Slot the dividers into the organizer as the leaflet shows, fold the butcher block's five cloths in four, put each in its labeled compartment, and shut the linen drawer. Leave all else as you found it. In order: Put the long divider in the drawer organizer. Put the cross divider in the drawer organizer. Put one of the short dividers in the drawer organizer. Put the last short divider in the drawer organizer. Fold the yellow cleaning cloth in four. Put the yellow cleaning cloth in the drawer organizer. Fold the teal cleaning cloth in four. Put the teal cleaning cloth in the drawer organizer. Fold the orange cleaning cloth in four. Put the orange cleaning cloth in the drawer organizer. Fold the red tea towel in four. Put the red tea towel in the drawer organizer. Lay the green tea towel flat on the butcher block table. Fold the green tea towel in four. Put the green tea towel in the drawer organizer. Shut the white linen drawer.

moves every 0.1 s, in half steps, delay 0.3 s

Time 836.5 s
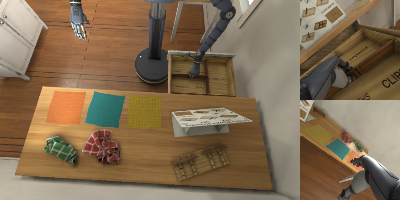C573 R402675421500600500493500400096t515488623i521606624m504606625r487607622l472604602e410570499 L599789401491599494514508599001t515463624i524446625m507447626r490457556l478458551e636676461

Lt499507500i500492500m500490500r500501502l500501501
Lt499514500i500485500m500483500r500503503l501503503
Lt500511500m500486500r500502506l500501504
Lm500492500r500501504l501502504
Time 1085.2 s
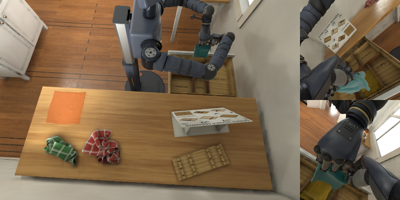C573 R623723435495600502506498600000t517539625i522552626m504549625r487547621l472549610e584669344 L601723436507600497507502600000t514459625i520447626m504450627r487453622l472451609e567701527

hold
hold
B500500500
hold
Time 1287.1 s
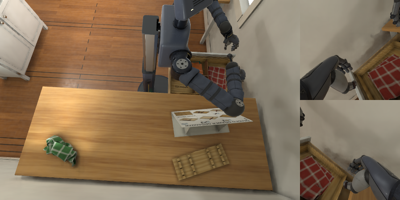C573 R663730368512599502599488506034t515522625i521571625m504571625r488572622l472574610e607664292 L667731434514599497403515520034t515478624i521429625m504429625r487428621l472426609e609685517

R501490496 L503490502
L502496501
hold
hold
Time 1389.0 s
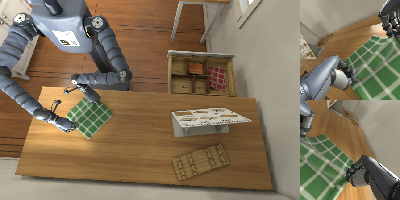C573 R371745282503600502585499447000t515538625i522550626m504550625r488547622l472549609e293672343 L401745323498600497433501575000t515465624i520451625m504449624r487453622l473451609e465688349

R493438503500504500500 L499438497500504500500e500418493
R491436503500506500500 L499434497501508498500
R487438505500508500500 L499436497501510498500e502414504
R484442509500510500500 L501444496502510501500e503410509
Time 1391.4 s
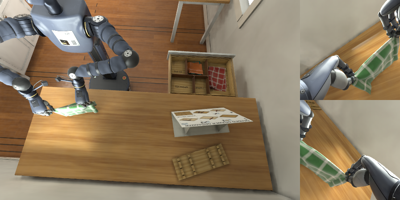C573 R347715301504600500528499404000t515538625i522550626m504550625r488547622l472549609e271637360 L398715312497600499499501600000t515465624i520451625m504449624r487453622l473451609e478655355

R488498518502516501500 L491498489500516500500
R492498516500514500500 L491498492500514500500
R494500513500512500500 L494498494500510500500
R495500511502508501500 L495498497499508502500
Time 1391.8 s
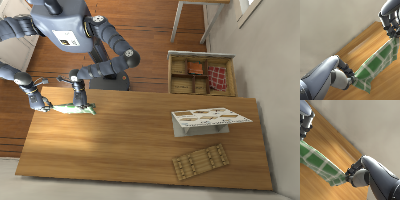C573 R344714306504600499516499401000t515538625i522550626m504550625r488547622l472549609e269637362 L396714310497600499513501599000t515464624i520451625m504449624r487453622l473451609e479656356

R496500507502506501500 L495500497499506502500
R498500503 L497500498500504500500
R499500502
Re503494502
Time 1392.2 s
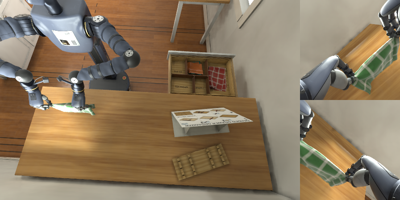C573 R343714309504600499507499400000t515538625i522551626m504550625r488547622l472549609e269636362 L394714308496600500521501598000t515464624i520451625m504449624r487453622l473451609e479656356

Le497490501
hold
R502498501
hold
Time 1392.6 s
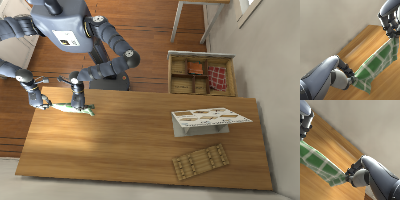C573 R342714309504600500505499400000t515538625i522551626m504550625r488547622l472549609e269636362 L394714308496600500523501597000t515464624i520451625m504449624r487453622l473451609e479656356

hold
hold
hold
hold
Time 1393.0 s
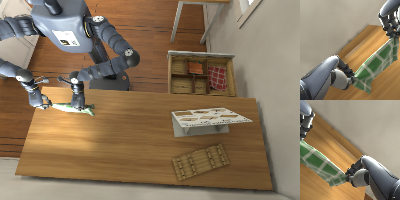C573 R342714309504600500506499400000t515538625i522551626m504550625r488547622l472549609e269635362 L394714308496600500523501597000t515464624i520451625m504449624r487453622l473451609e478655356

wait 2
B500500504
B500500511
B500500520
B500500528
L504500501 B500500536
R503500499 L504500501 B500500543
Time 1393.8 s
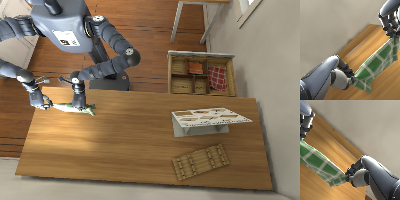C573 R345714309504600500508499400000t515538625i522550626m504550625r488547622l472549609e270635361 L396714308497600500521501598000t515464624i520451625m504449624r487453622l473451609e479655357

B500500550
B500500557
R502498501 L502500501 B500500563
R503498502498500499500 B500500569
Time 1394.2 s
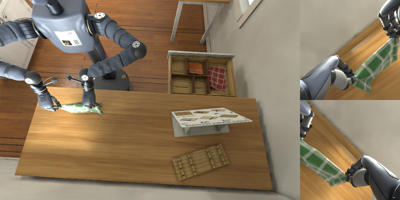C573 R362714306504600500521499402000t515538625i522550626m504550625r488547622l472549609e282635348 L414714313497600499508501600000t515464624i520451625m504449624r487453622l473451609e490655373

B500500573
B500500577
L501498503 B500500580
B500500583
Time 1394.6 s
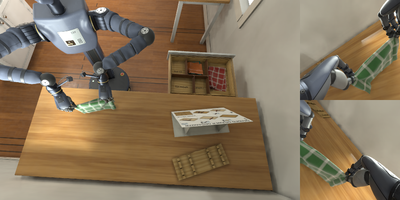C573 R386714307504600500537499407000t515538625i522550626m504550625r488547622l472549609e296635336 L435714322497600499490501600000t515464624i520451625m504449624r487453622l473451609e498655391

B500500584
B500500584
B500500584
B500500584
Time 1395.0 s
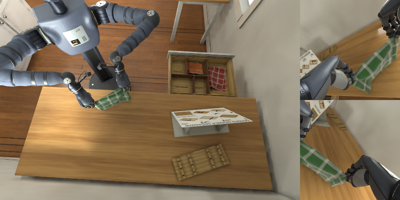C573 R421714315504600501561499421000t515539625i522550626m504550625r488547622l472549609e330636318 L464714343497600498464501593000t515464624i520451625m504449624r487453622l473451609e507655431

B500500582
B500500578
B500500574
B500500570
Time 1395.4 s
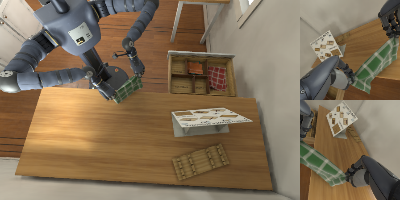C573 R447714329504600502577499436000t515539625i522551626m504550625r488547622l472549609e354636312 L483714366498600497445501583000t515464623i520451625m504449624r487453622l473451609e506655456

L498500499 B500500565
R498500499 B500500559
B500500553
B500500546
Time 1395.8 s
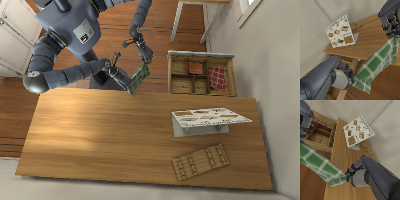C573 R469714348503600503589499454000t515539625i522551626m504550625r488547622l472549609e382636311 L496714391498600497428501569000t515464623i520451625m504449624r487453622l473451609e499655486

B500500538
B500500530
L499498497 B500500522
R498500496 B500500514
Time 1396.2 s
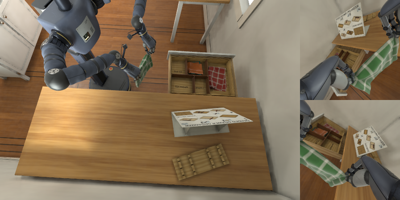C573 R481714363503600503595499468000t515539625i522551626m504550625r488547622l472549609e403636315 L502714411499600496418501558000t514464623i520451625m504449624r487453622l473451609e489655506

L498500496
hold
hold
hold
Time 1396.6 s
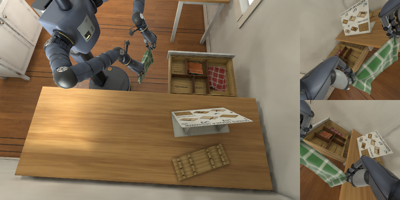C573 R485714370502600503596499473000t515539625i522551626m504550625r488547622l472549609e411636317 L503714418499600496415501553000t514464623i520451625m504449624r487453622l473451609e484655514

hold
hold
hold
hold
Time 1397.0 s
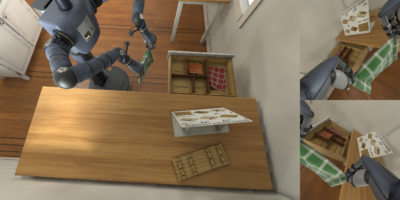C573 R485714369502600503596499473000t515539625i522551626m504550625r488547622l472549609e411636317 L503714418499600496415501553000t514464623i520451625m504449624r487453622l473451609e485655513

B501500501
B505500502
B512500503
B519500505
B526500507
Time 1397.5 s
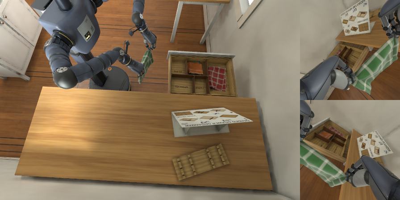C573 R485714369502600503596499473000t515539625i522551626m504550625r488547622l472549609e411636317 L503714418499600496415501553000t514464623i520451625m504449624r487453622l473451609e485655513

B532500508
B538500510
B543501512
B549501513
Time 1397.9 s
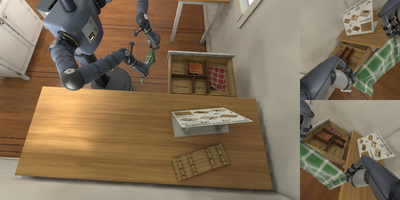C573 R495714368503600503597498475000t515539625i522551626m504550625r488547622l472549609e420636315 L512714417499600496414501551000t514464623i520451625m504449624r487453622l473451609e491655512

B554501512
B559501513
B562501515
B565501516
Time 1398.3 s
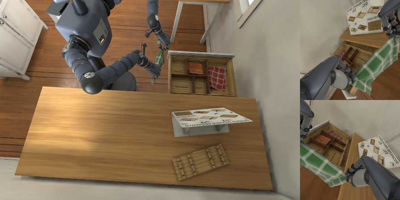C573 R519714366502600503598498479000t515539625i522551626m504550625r488547622l472549609e448636309 L534714415500600496412501548000t514464623i520451625m504449624r487453622l473451609e510655509

B568501517
B571501517
B573501518
B573501519
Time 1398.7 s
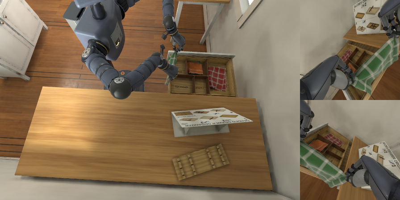C573 R548714364502600504599498483000t515539625i522551626m504550625r488547622l472549609e480636304 L561714414500600496410501544000t514464623i520451625m504449624r487453622l473451609e533655507

B573501519
B573501518
B573501518
B571501518
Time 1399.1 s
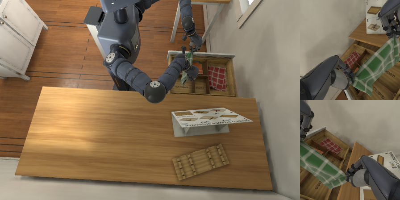C573 R578714363502600504599499488000t515539625i522551626m504550625r488547622l472549609e508636301 L588714414500600496408501539000t514464623i520451625m504449624r487453622l473451609e552655506

B568501517
B565501517
B562501516
B558501514
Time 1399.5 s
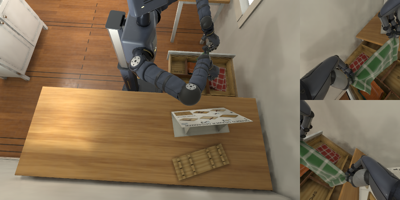C573 R611714365502600504600499493000t515539625i522551626m504550625r488547622l472549609e544636298 L618714416500600496406501534000t514464623i520451625m504449624r487453622l473451609e577655505

B554501513
B549501512
B543501510
B537500508
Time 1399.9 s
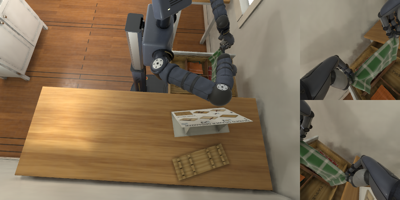C573 R638714367501600504600499498000t515539625i522551626m504550625r488547622l472549609e576636298 L644714418500600496405501530000t514464623i520451625m504449624r487453622l473451609e599655506

B532500507
B525500507
B518500506
B512500503
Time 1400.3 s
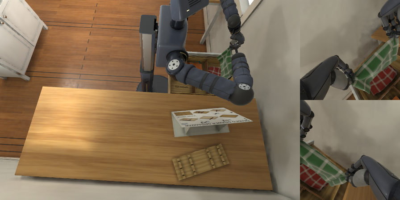C573 R657714369501600504600499501000t515539625i522551626m504550625r488547622l472549609e599636298 L661714421500600496404501527000t514464623i520451625m504449624r487453622l473451609e615655507

hold
hold
hold
hold
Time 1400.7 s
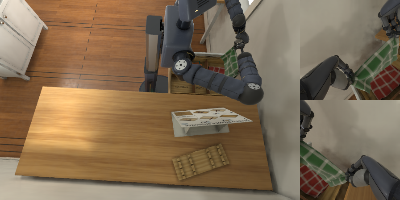C573 R665714371501600504600499502000t514539625i522551626m504550625r488547622l472549609e609636299 L668714422500600496403501526000t514464623i520451625m504449624r487453622l473451609e622655508

hold
hold
hold
hold
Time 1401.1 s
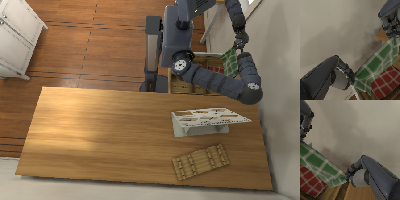C573 R664714371501600504600499502000t514539625i522551626m504550625r488547622l472549609e609636299 L667714422500600496403501526000t514464623i520451625m504449624r487453622l473451609e622655508

hold
hold
hold
hold
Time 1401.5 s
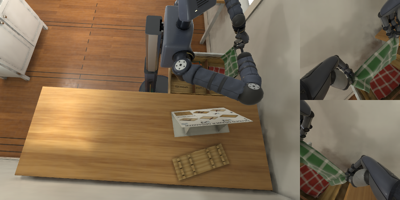C573 R664714371501600504600499502000t514539625i522551626m504550625r488547622l472549609e609636299 L667714422500600496403501526000t514464623i520451625m504449624r487453622l473451609e622655508

hold
hold
hold
hold
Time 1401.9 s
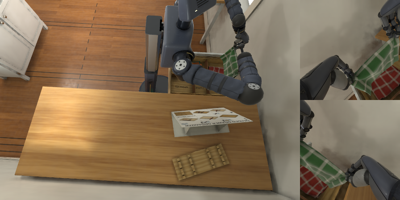C573 R665714371501600504600499502000t514539625i522551626m504550625r488547622l472549609e609636299 L668714422500600496403501526000t514464623i520451625m504449624r487453622l473451609e622655508

hold
hold
hold
hold
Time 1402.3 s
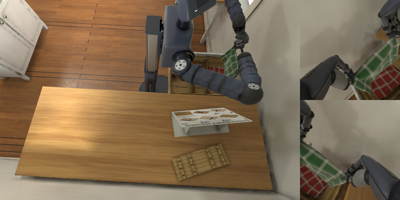C573 R665714371501600504600499502000t514539625i522551626m504550625r488547622l472549609e609636299 L668714422500600496403501526000t514464623i520451625m504449624r487453622l473451609e622655508

hold
hold
hold
hold
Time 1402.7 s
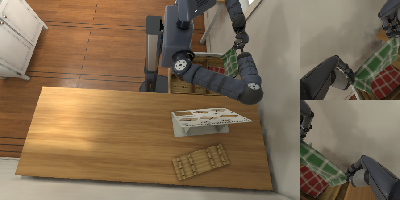C573 R665714371501600504600499502000t514539625i522551626m504550625r488547622l472549609e609636299 L668714422500600496403501526000t514464623i520451625m504449624r487453622l473451609e622655508

hold
hold
hold
hold
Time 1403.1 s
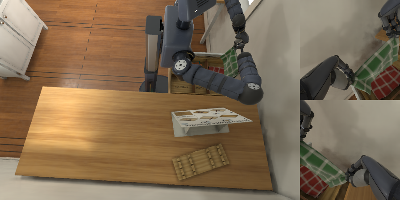C573 R665714371501600504600499502000t514539625i522551626m504550625r488547622l472549609e609636299 L668714422500600496403501526000t514464623i520451625m504449624r487453622l473451609e622655508

hold
hold
hold
R507506500 L507506500
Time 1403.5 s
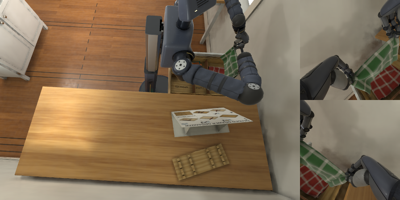C573 R665714371501600504600499502000t514539625i522551626m504550625r488547622l472549609e609636299 L668714422500600496403501526000t514464623i520451625m504449624r487453622l473451609e622655508

R514512500 L514512500
R522520500 L522520500
R528524502 L526524501
R531526501 L529526503
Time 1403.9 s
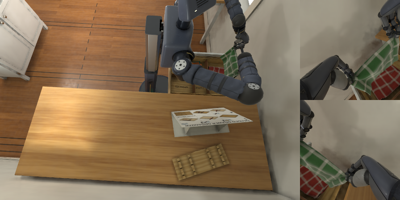C573 R665715371501600504600499502000t514539625i522551626m504550625r488547622l472549609e609636299 L668715422500600496403501526000t514464623i520451625m504449624r487453622l473451609e622656508

R531528501 L532526502
R533528501 L532528502
R533528501 L532530500
R533528501e516514516 L533528501
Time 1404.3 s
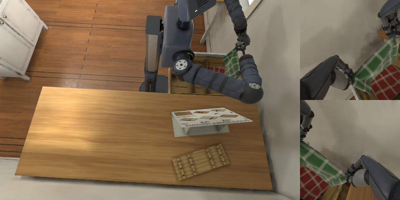C573 R671720371501600504600499502000t514539625i522551626m504550625r488547622l472549609e613639301 L674720422500600496403501526000t514464623i520451625m504449624r487453622l473451609e624658507

R533528501 L532528502
R532528502 L532528502
R531528501 L531530501e510510485
R523532501 L523532501
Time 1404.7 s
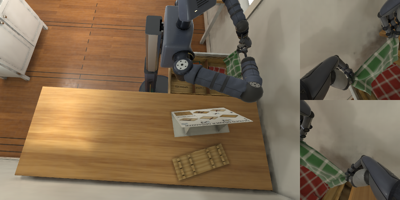C573 R679726371501600504600499502000t514539625i522551626m504550625r488547622l472549609e616644304 L682726422500600496403501526000t514464623i520451625m504449624r487453622l473451609e626662504

R516536498 L514536500
R508540498 L507542500
R504542501 L507542500
R503544502502498494500e506550494 L503542499499498494500
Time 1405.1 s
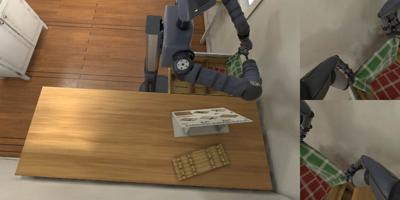C573 R684733371501600504600499503000t514539625i522551626m504550625r488547622l472549609e620648307 L687733423500600496403501526000t514464623i520451625m504449624r487453622l473451609e628665502

R503544499501500488500e502552489 L503542499498498489500
R504544498499500487500e503550495 L503542499496500488500
R506540499500500486500e502542497 L504542501496500488500
R506538499502502487500 L506540502496498488500
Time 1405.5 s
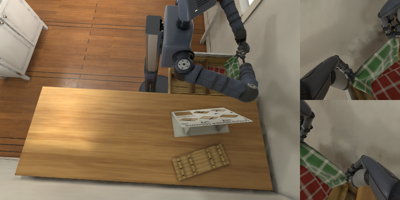C573 R686744371505600504600495503000t514539625i522551626m504550625r488547622l472549609e622659307 L689743423504600496403505525000t514464623i520451625m504449624r487453622l473451609e628672500

R503538499501502488500 L502538501496500488500
R488528499500500493500 L488528499498500492500
R470518502 L472518503e493508510
R460512502 L460512502
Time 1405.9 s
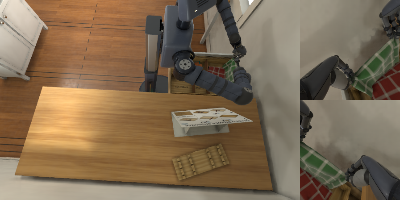C573 R687752371514599504599486502000t514539625i522550626m504550625r488547622l472549609e622667307 L690752423512599493404514525000t514464623i520451625m504449624r487453622l473451609e627680501

R457512503e494510491 L456512501
R458514501e496508495 L457514503
R460518502 L460518502
R460522502 L462522503
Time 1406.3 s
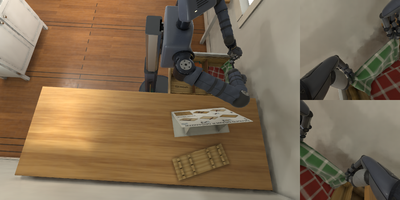C573 R680756372515599504599485502000t514539625i522550626m504550625r488547622l472549609e621671305 L683755423514599493404515525000t514464623i520451625m504449624r487453622l473451609e625682503

R462520503 L463520502
R463524502501500503500 L463524502501500503500
R466526501499500504500 L463526502501500506500
R466528501498500506500e501512503 L467528502501500506500
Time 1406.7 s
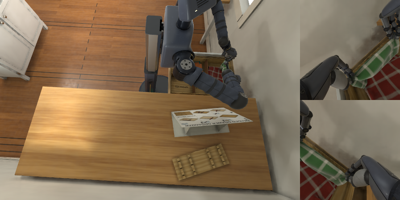C573 R673759372515599504599485502000t514539625i522550626m504550625r488547622l472549609e620673303 L676759423514599493404515525000t514464623i520451625m504449624r487453622l473451609e624684505

R467528502500500507500e501510503 L467530502501500506500
R469530503501500506500e499516502 L468530500501500506500
R470532502499500504500 L470532502501500506500
R471534500498500506500 L473534501503500507500
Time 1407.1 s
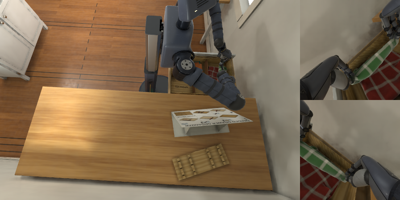C573 R665765372512599504599488502000t514539625i522550626m504550625r488547622l472549609e619677303 L668765424511599494404512525000t514464623i520451625m504449624r487453622l473451609e622688506

R473534501500500507500 L474534502503500507500
R474534502501498506500 L476534500501500506500e499512494
R477534502501498506500 L476534500501500506500
R480536501498500506500 L477536502501502506500
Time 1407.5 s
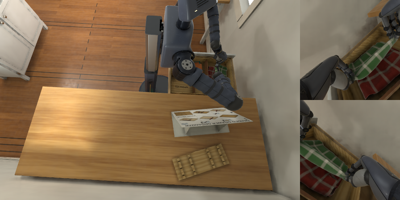C573 R659772373508600504600492502000t514539625i522550626m504550625r488547622l472549609e619681303 L662772424506600495403507525000t514464623i520451625m504449624r487453622l473451609e621692506

R480538501498500506500e488540499 L480538501501502506500
R484536502501500506500 L486536500501500506500
R488530499501500506500 L488530499501500506500
R493522500499500504500 L490522501501500506500
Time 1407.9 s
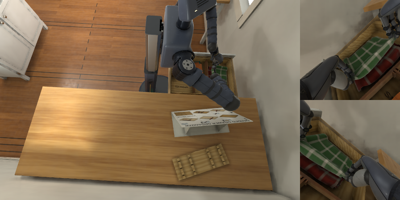C573 R654780373503600504600497503000t514539625i522551626m504550625r488547622l472549609e618686304 L656779425502600496403503525000t514464623i520451625m504449624r487453622l473451609e620695505

R493518500499500504500 L492518502501500506500
R494514501501500506500 L494514501501500506500
R494510501501500506500 L496512499502500504500
R497506501499500504500
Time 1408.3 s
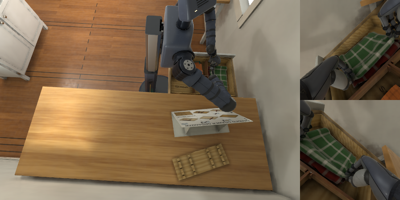C573 R651786373499600504600501503000t514539625i522551626m504550625r488547622l472549609e616692304 L654786425498600497403498525000t514464623i520451625m504449624r487453622l473451609e620699503

hold
R500500500
hold
hold
